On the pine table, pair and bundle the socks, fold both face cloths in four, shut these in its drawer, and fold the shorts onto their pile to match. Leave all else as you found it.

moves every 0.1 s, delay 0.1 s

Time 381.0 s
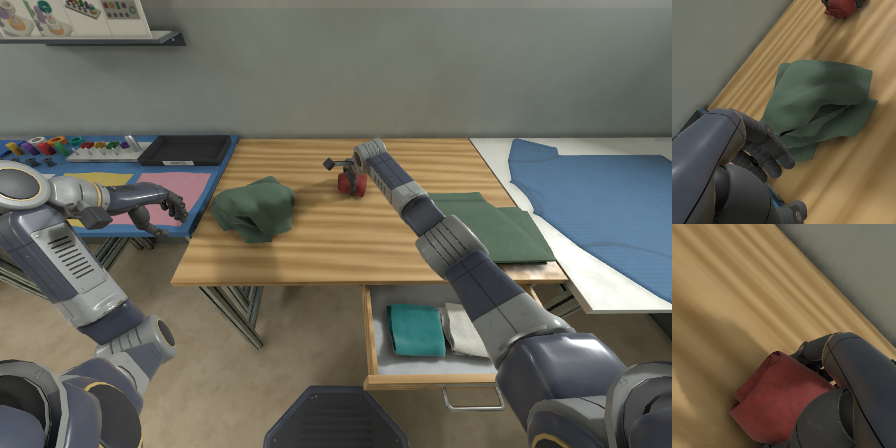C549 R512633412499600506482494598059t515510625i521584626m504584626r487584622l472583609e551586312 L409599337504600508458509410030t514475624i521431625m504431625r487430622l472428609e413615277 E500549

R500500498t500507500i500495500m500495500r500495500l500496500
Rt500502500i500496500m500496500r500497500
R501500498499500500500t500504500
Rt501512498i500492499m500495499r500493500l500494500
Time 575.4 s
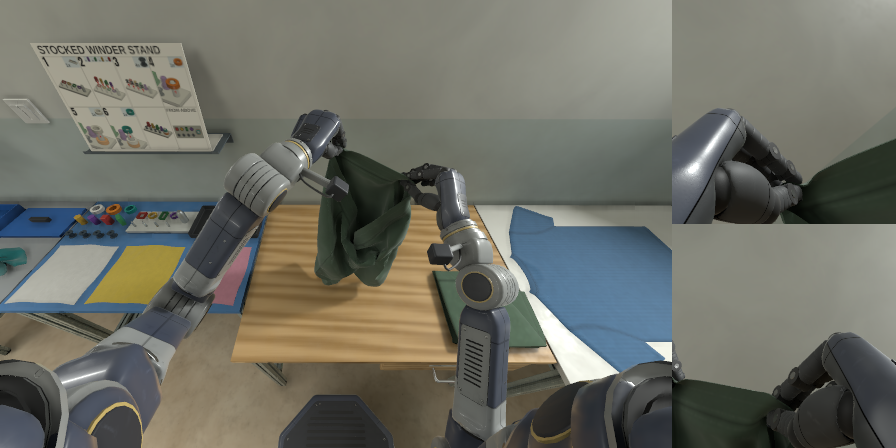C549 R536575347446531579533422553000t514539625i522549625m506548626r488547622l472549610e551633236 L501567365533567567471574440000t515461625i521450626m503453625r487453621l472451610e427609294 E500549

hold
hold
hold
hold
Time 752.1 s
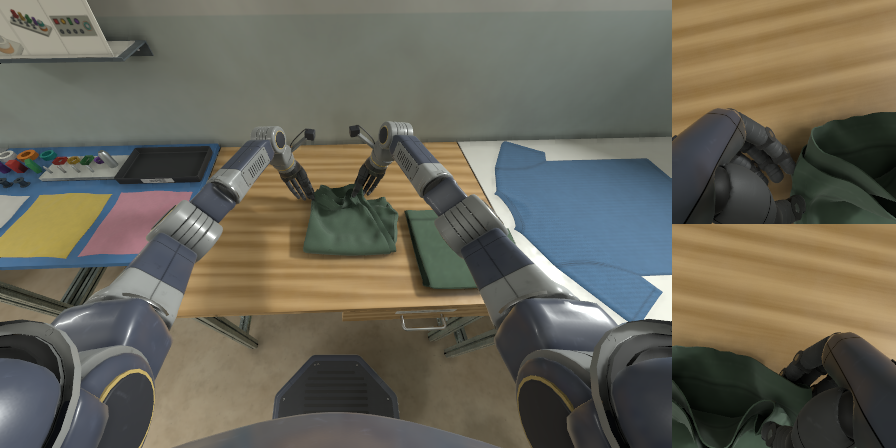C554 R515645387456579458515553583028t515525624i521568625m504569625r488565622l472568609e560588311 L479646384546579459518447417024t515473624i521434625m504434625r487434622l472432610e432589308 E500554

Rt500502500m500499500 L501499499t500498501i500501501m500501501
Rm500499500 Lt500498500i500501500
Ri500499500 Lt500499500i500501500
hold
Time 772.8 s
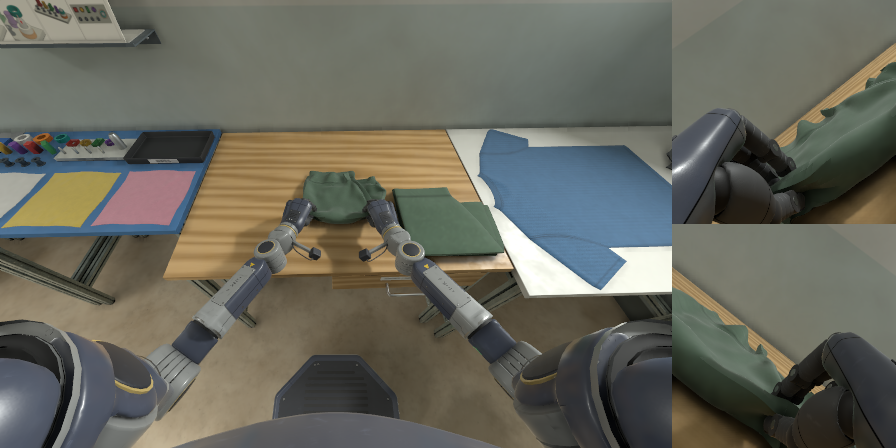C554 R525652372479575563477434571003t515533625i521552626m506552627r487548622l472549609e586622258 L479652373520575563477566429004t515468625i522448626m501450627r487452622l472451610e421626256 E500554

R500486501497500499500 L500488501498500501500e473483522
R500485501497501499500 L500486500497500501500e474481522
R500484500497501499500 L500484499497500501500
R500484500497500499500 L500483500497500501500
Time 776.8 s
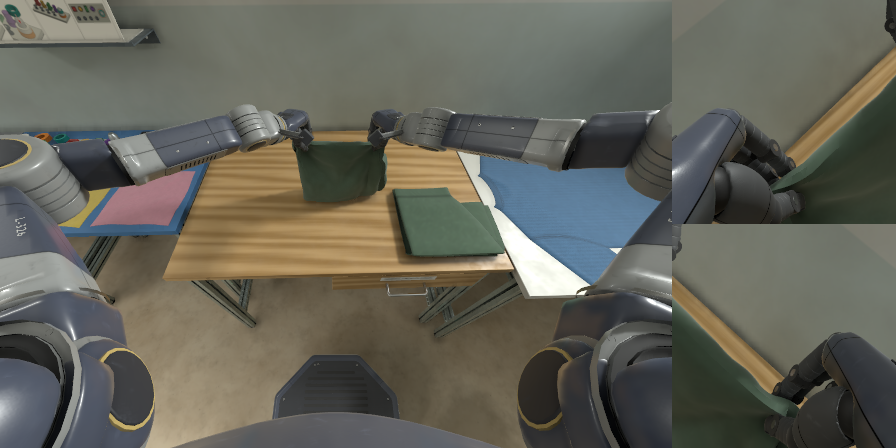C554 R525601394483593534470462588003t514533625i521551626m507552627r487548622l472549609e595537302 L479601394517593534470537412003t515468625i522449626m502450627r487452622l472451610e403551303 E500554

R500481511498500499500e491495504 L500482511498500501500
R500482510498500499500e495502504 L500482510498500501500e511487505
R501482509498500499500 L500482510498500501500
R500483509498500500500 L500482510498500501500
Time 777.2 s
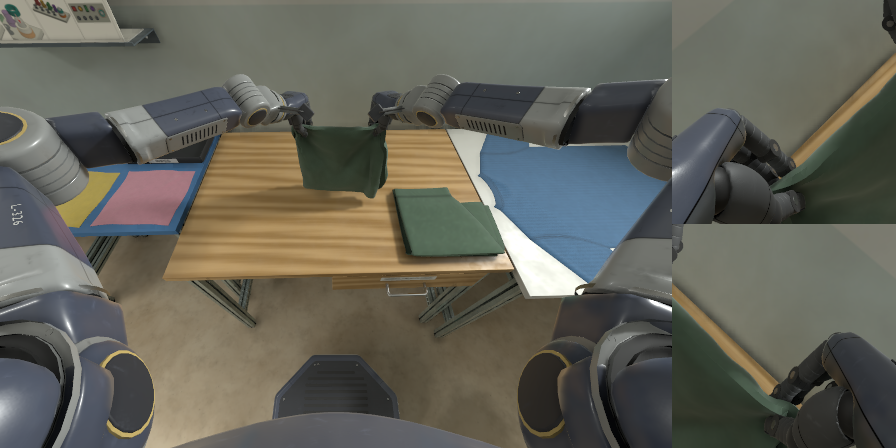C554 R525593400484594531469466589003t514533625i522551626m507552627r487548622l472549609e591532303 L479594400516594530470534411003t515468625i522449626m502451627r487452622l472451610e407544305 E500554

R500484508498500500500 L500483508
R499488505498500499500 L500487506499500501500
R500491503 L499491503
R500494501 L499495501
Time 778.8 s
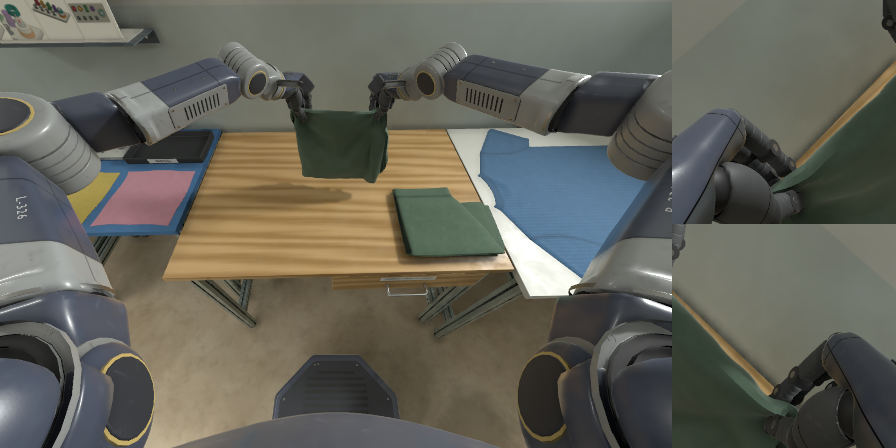C555 R525586404485595528469469590003t514533625i522551626m507552627r487548622l472549609e589533305 L479586405515595528469531410003t515468625i522449626m502451627r487452622l472451610e411543307 E500554

hold
hold
hold
hold
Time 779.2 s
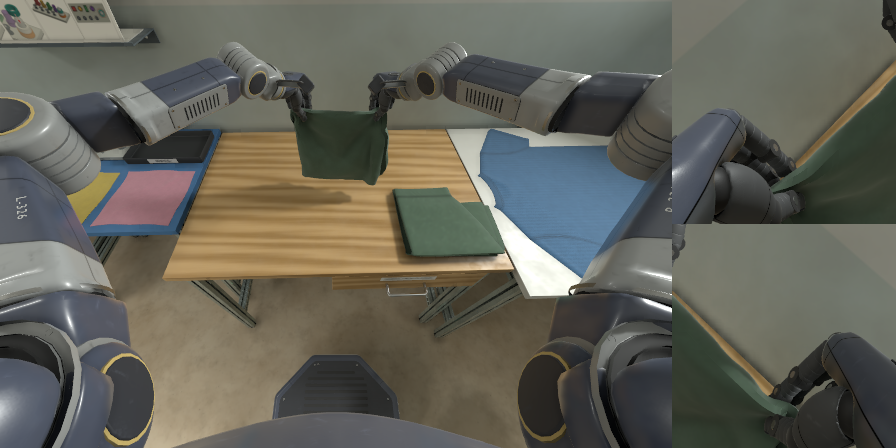C555 R525586404485595528469469590003t514533625i522551626m507552627r487548622l472549609e589533305 L479586405515595528469531410003t515468625i522449626m502451627r487452622l472451610e411543307 E500554

hold
hold
hold
hold
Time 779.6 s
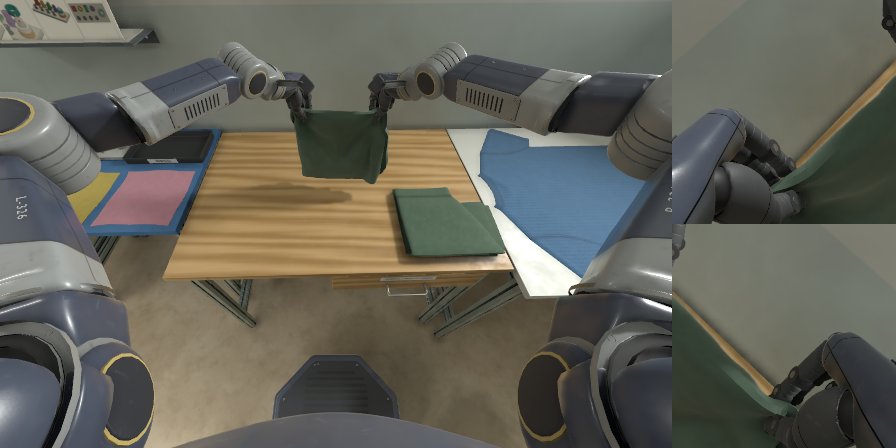C555 R525586404485595528469469590003t514533625i522551626m507552627r487548622l472549609e589533305 L479586405515595528469531410003t515468625i522449626m502451627r487452622l472451610e411543307 E500554

hold
hold
hold
hold
hold
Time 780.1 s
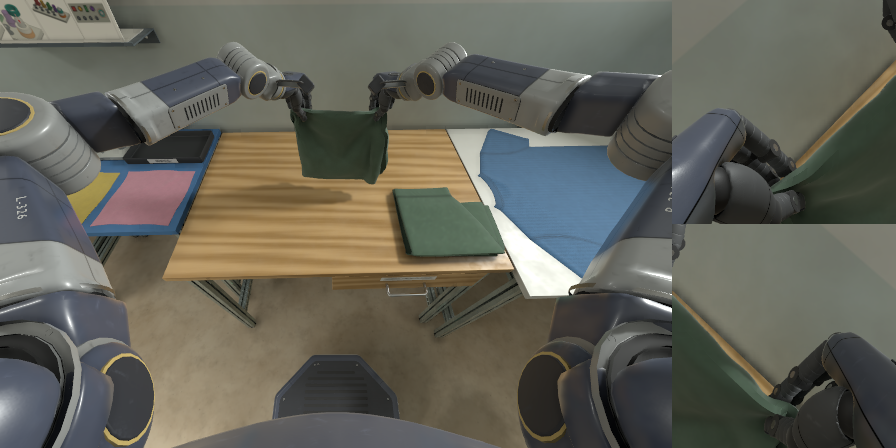C555 R525586404485595528469469590003t514533625i522551626m507552627r487548622l472549609e589533305 L479586405515595528469531410003t515468625i522449626m502451627r487452622l472451610e411543307 E500554

Re501510503
Re504518504
Re505520503
Re503518503
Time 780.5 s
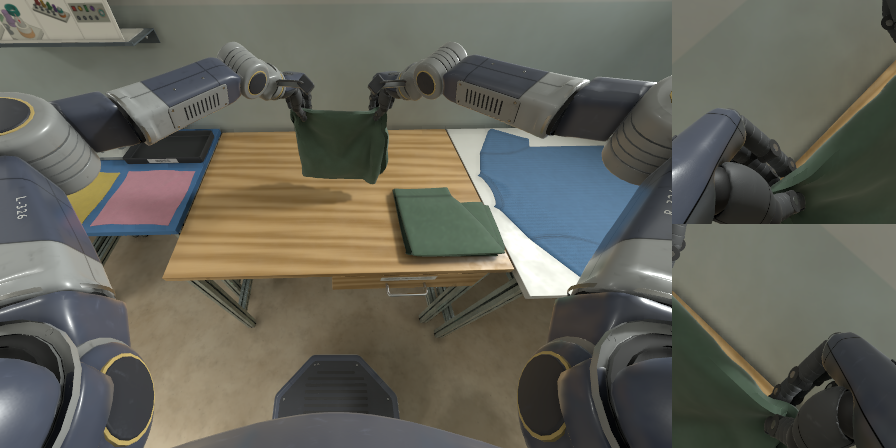C555 R525586404485595528469469590003t514533625i522551626m507552627r487548622l472549609e591537305 L479586405515595528469531410003t515468625i522449626m502451627r487452622l472451610e411543307 E500554

hold
hold
hold
hold
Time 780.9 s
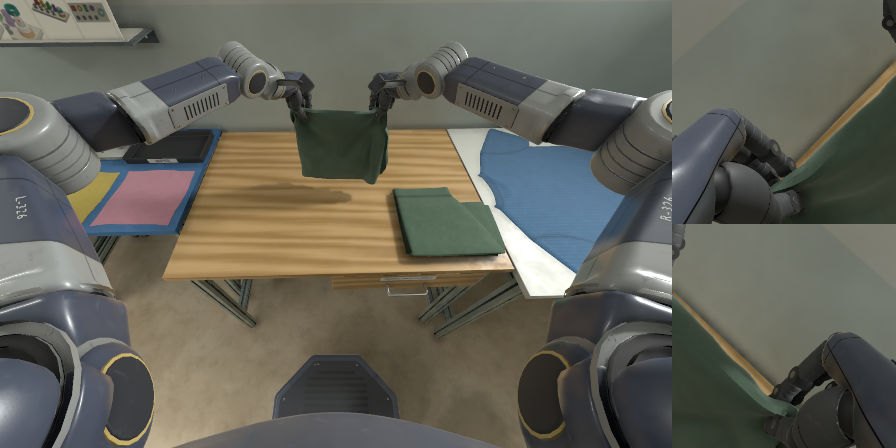C554 R525586404485595528469469590003t514533625i522551626m507552627r487548622l472549609e592540306 L479586405515595528469531410003t515468625i522449626m502451627r487452622l472451610e411543307 E500554

hold
B500496500
B500488500
B499478501
B499467501
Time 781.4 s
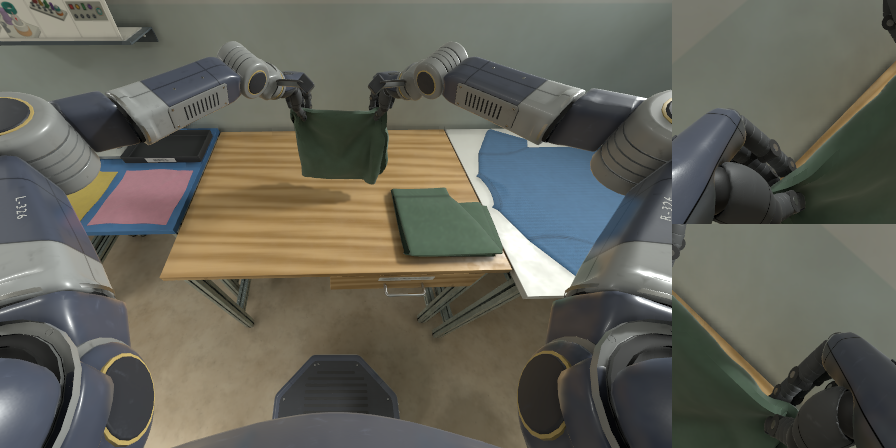C555 R526586404486595528469469590003t514533625i522551626m507552627r487548622l472549609e592540306 L479586405516595528469531410003t515468625i522449626m502451627r487452622l472451610e412542307 E500554

B499458501
B499450502
B498444502
B498440502
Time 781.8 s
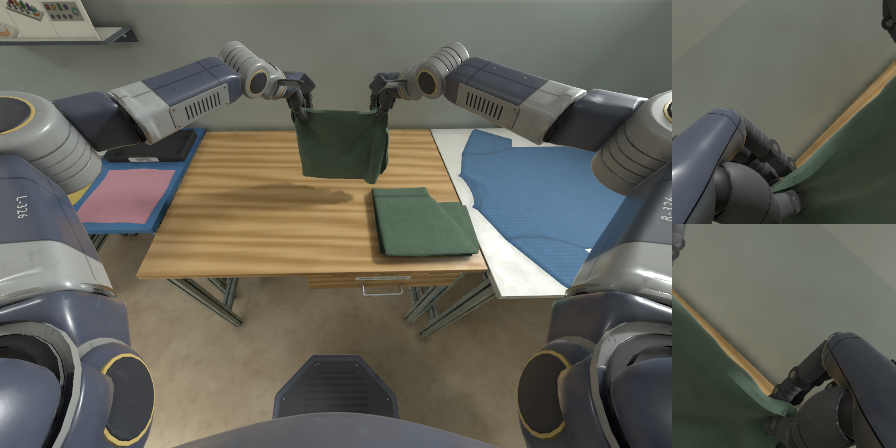C555 R526586404485595528469469590003t514533625i522551626m507552627r487548622l472549609e589540305 L479586405515595528469531410003t515468625i522449626m502451627r487452622l472451610e409542307 E500554

B498438502
B498437502
B499438502
B499441502
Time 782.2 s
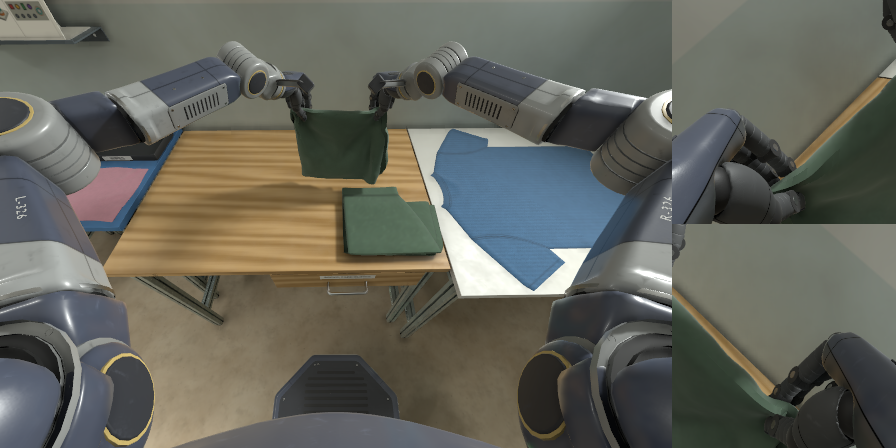C554 R525586404485595528469469590003t514533625i522551626m507552627r487548622l472549609e588540306 L479586405515595528469531410003t515468625i522449626m502451627r487452622l472451610e407543307 E500554

L499499499 B498446502
B498453502
B499461501
B500470501
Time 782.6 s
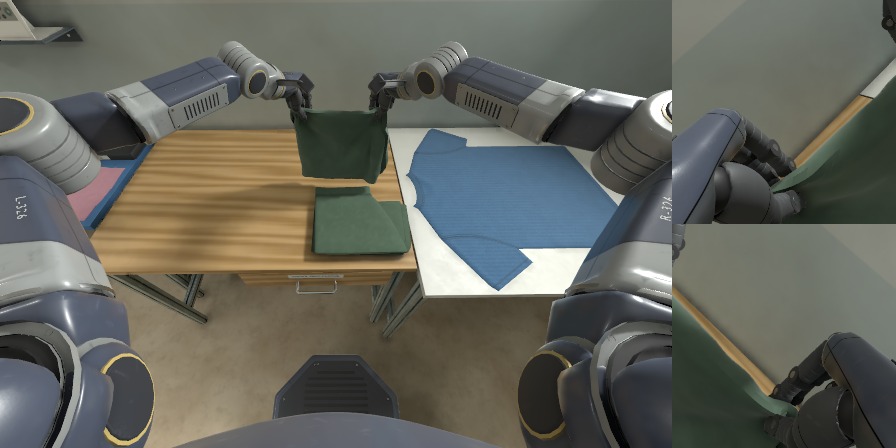C554 R525586404485595528469469590003t514533625i522551626m507552627r487548622l472549609e588540306 L478586405515595528469531410003t515468625i522449626m502451627r487452622l472451610e408543307 E500554

B500480501
B500490501
hold
hold
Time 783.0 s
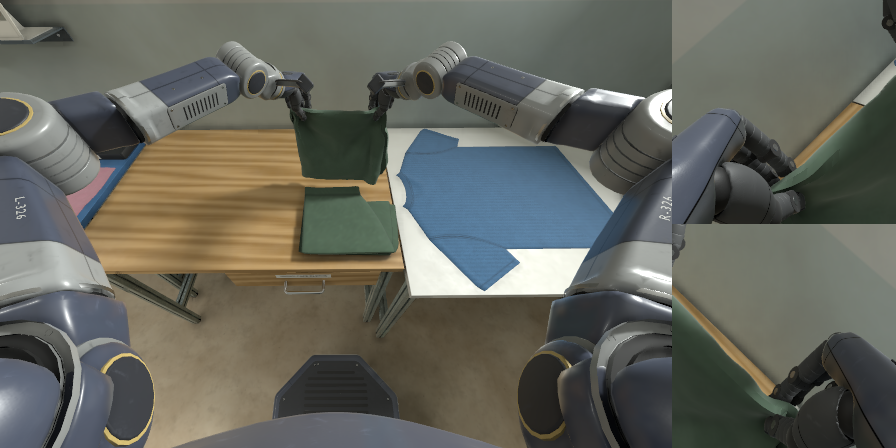C555 R525586404485595528469469590003t514533625i522551626m507552627r487548622l472549609e590540306 L478586405515595528469531410003t515468625i522449626m502451627r487452622l472451610e410543307 E500554

hold
hold
hold
hold
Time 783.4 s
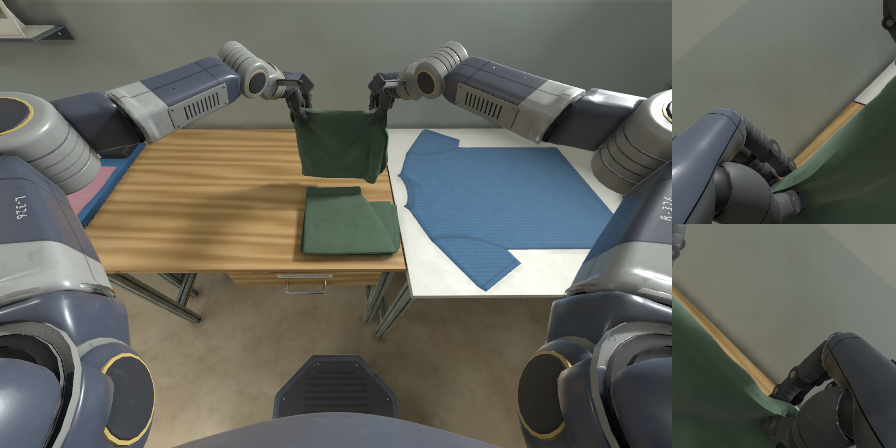C554 R525586404485595528469469590003t514533625i522551626m507552627r487548622l472549609e592540306 L479586405515595528469531410003t515468625i522449626m502451627r487452622l472451610e411542307 E500554

hold
hold
hold
R500499498 L500499498
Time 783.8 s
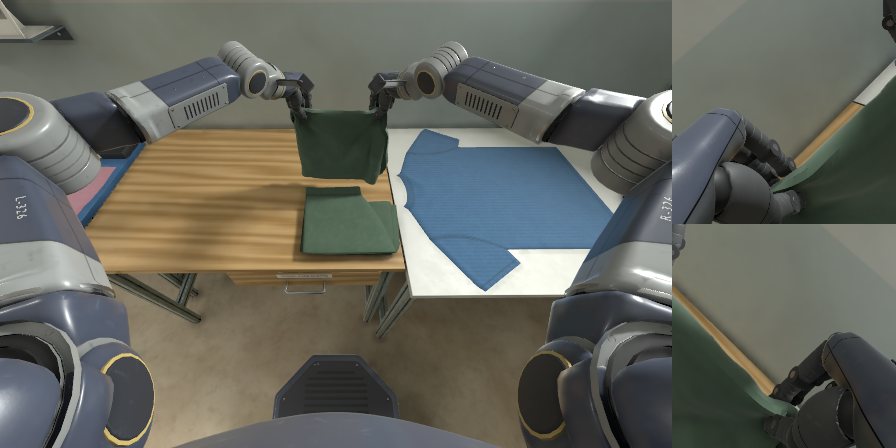C555 R525586404485595528469469590003t514533625i522551626m507552627r487548622l472549609e592540306 L479586405515595528469531410003t515468625i522449626m502451627r487452622l472451610e411542307 E500554

hold
hold
hold
hold
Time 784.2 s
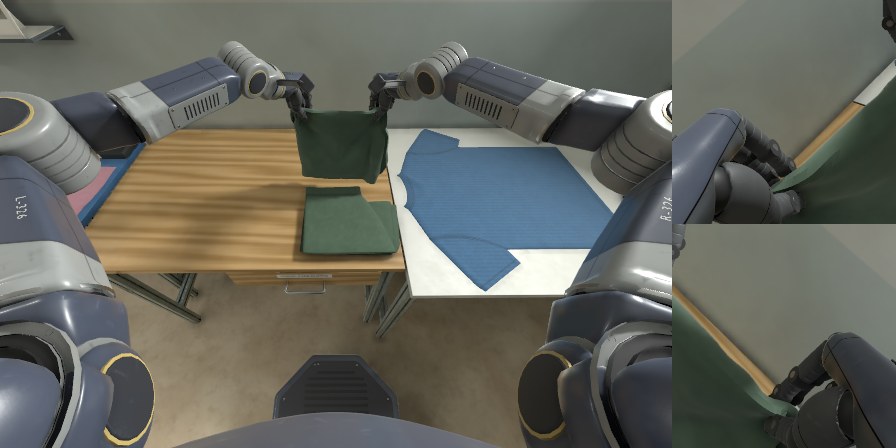C555 R525586404485595528469469590003t514533625i522551626m507552627r487548622l472549609e592540306 L479586405515595528469531410003t515468625i522449626m502451627r487452622l472451610e411542307 E500554

hold
hold
R502500498 L502500497
R505502497500499500500 L505502496500499500500
R509504495500498500500 L509504493
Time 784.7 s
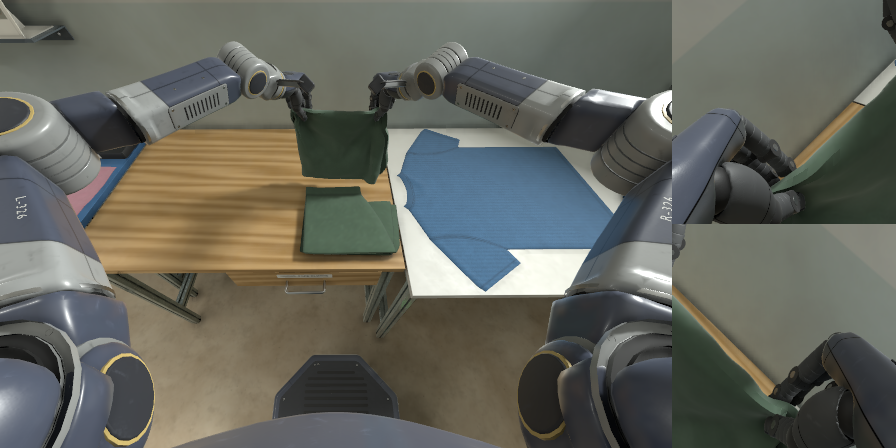C555 R526586404485595528469469590003t514533625i522551626m507552627r487548622l472549609e592541305 L479586404515595528469531410003t515468625i522449626m502451627r487452622l472451610e411542307 E500554

R511505493500498500500 L511506491500498500500
R509507492500498500500 L509507489
R506508491 L505508488500498500500
R503509489501499500500 L502509488501499500500
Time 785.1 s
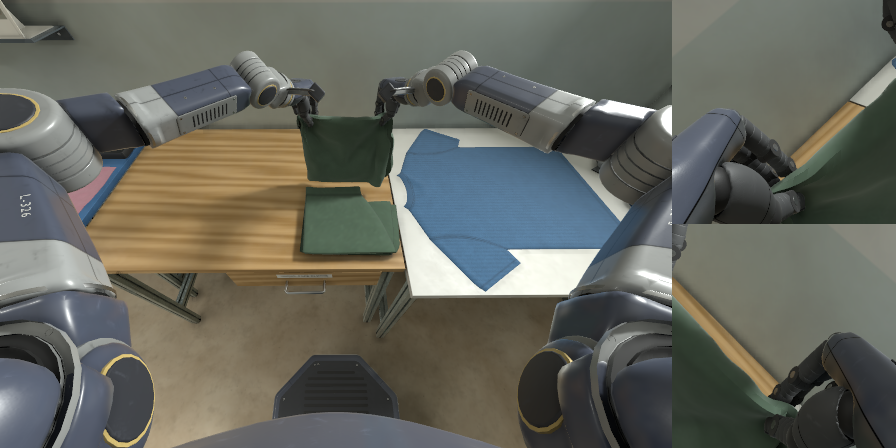C555 R530590402484595527466469589003t514533625i522551626m507552627r487548622l472549609e597543303 L483589401515595528472531409003t515468625i522449626m502451627r487452622l472451610e412542307 E500554

R500510487502499501500 L500510487502500500500
R500510485e507500495 L499511486e494501496
R500510485501500500500 L500510485501500500500
R500509485502500501500 L500509485502500500500
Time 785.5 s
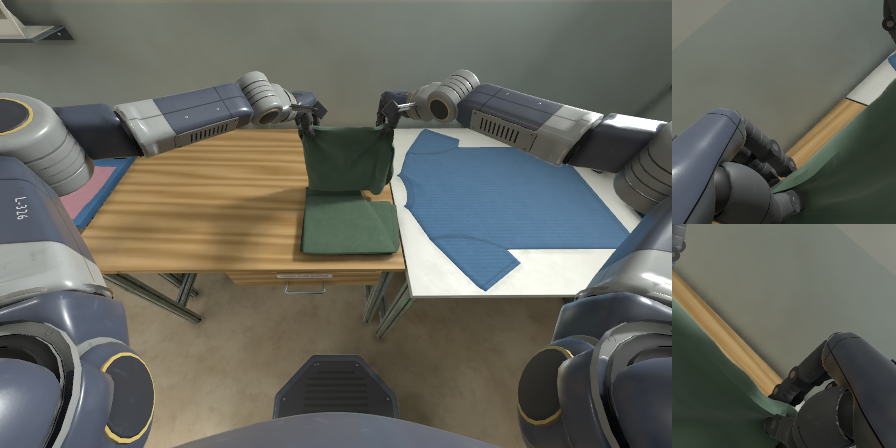C555 R531594397483594529466467588003t514533625i522551626m507552627r487548622l472549609e600544300 L484594396515594530472533410003t515468625i522449626m502451627r487452622l472451610e410542306 E500554

R501509484 L500509485
R501508485501500500500 L500508485501500499500
R500508485501500500500 L500508484501500499500
R500508484501500500500 L500508484501500500500
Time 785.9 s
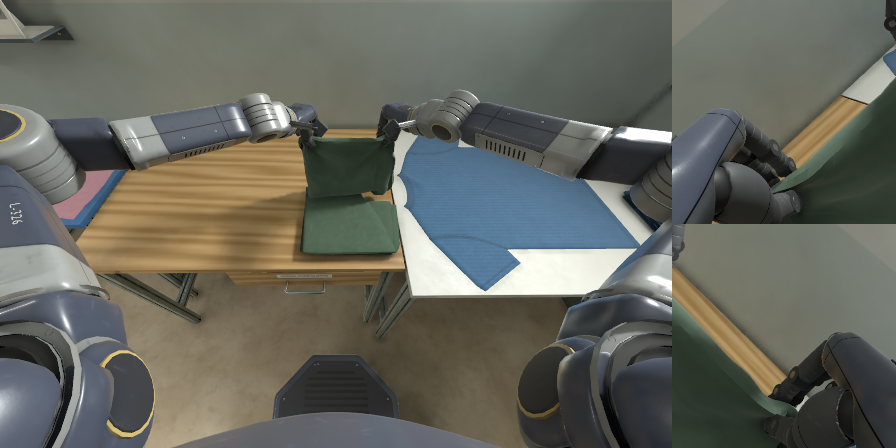C554 R531598392482593531466464587003t514533625i522551626m507552627r487548622l472549609e604545298 L484598391515593532473535411003t515468625i522449626m502451627r487452622l472451610e406545304 E500554

R500508484501500500500e507508494 L500508485502500500500
R500509485501500501500e507510494 L500508485e494509497
R501509485501500501500 L500509485501500500500e496509498
R500509486502500500500 L500510486501500500500e496512498
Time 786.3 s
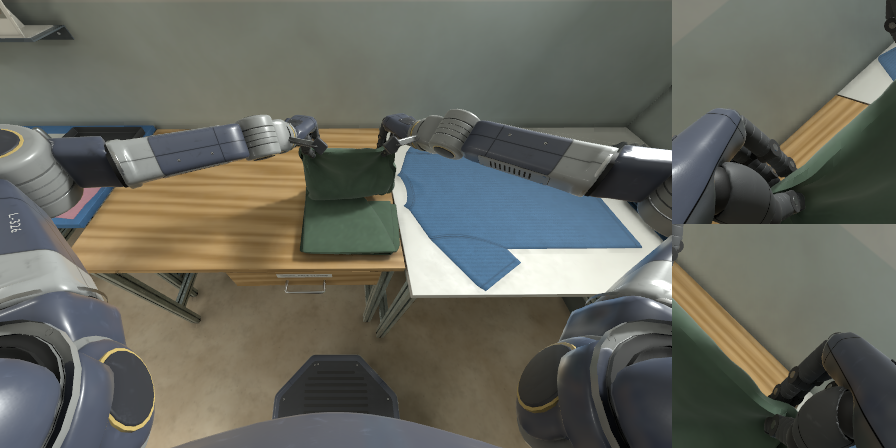C554 R531602385482593533467463587003t514533625i522551626m507552627r487548622l472549609e608549294 L484602384516593534473537411003t515468625i522449626m502451627r487452622l472451610e402549303 E500554

R500511486502500500500 L500511486501500499500e495514497
R500510486 L500510487502500499500e495515497
R500510487501500501500e502506498 L500510487502500500500e495516496
R500510487502500501500e505521492 L499511487502500500500e495516495
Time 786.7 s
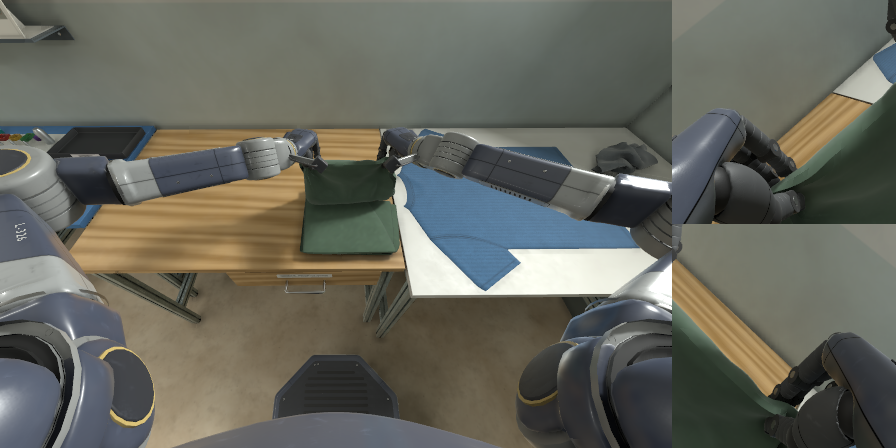C554 R531607380481592535467460586003t514533625i522551626m507552627r487548622l472549609e611558291 L485607379517592536473540412003t515468625i522449626m502451627r487452622l472451610e400556301 E500554

R500511486502499501500 L500511487e496515496
R501511486 L501511486501500499500e497514496
R501511487501500500500 L500511487502500499500e497516495
R500510487502500500500 L499511487502500500500
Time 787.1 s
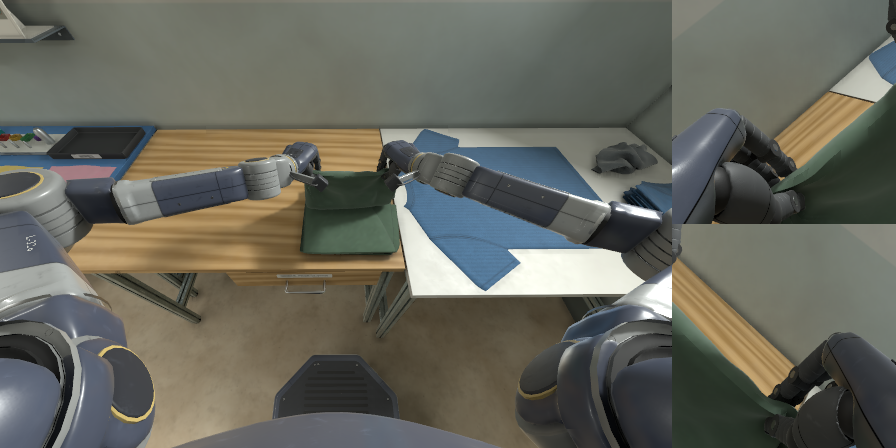C554 R531612374480591537467458585003t514533625i522551626m507552627r487548622l472549609e614567286 L485612373518591539474542413003t515468625i522449626m502451627r487452622l472451610e397563299 E500554

R499511487502500501500 L500511486502500500500
R501511487502500501500 L500510487
R500510487 L500510487502500500500
R500510487502500500500 L500511487502500499500
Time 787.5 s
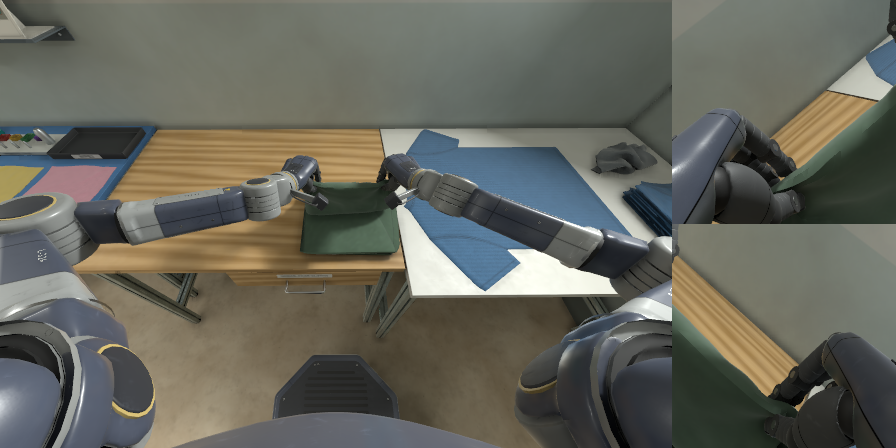C554 R532617369479589540468455583003t514533625i522551626m507552627r487548622l472549609e615577281 L485617368518589541474545414003t515468625i522449626m502450627r487452622l472451610e396571296 E500554

R500511486502500501500 L500511487502500499500
R501511486502500501500 L500511487
R500511487 L500510486502500500500
R500511487501500500500 L500510487e498513492
